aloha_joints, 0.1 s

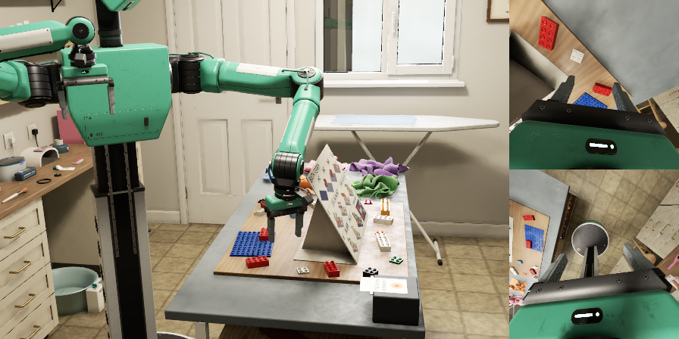R joints 111 41 -83 126 -65 97 -92, 404 -131 1347, 0 0 -100, 0 -100 0, 110. L joints 84 50 -113 89 -89 68 40, 581 346 976, -12 0 -99, 2 -100 0, 74. Torso joints 830. Base. Camera 1979 -308 1604, -89 36 -27, 39 92 -3
[1.469, 0.876, -1.965, 1.556, -1.555, 1.184, 0.700, 0.67, 1.931, 0.712, -1.447, 2.196, -1.139, 1.694, -1.614, 1.00, 0.830, 0.000, 0.000, 0.000]

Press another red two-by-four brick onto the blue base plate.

[1.446, 0.844, -1.946, 1.335, -1.490, 1.249, 0.321, 0.67, 1.931, 0.712, -1.447, 2.196, -1.138, 1.694, -1.614, 1.00, 0.830, 0.000, 0.000, 0.000]
